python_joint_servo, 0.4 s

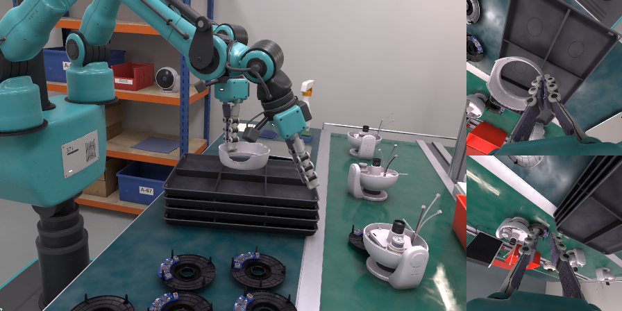R joints 6 50 121 13 66 -35, 789 -211 168, 42 16 -89, -43 90 -4, 22. L joints -21 37 129 4 83 68, 583 -56 166, 8 -11 -99, -73 67 -14, 1. Torso joints 147. Camera 805 -972 477, -21 91 -34, 97 25 5
right.servo_j([0.112, 0.880, 2.116, 0.226, 1.157, -0.615])
right.gripper.move(0.022)
left.servo_j([-0.372, 0.643, 2.250, 0.070, 1.449, 1.189])
left.gripper.move(0.001)
torso.move(0.147)

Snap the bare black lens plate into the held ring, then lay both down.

right.servo_j([0.037, 1.149, 2.086, 0.265, 1.070, -0.650])
left.servo_j([-0.284, 0.591, 2.229, 0.093, 1.476, 0.904])
left.gripper.move(0.000)
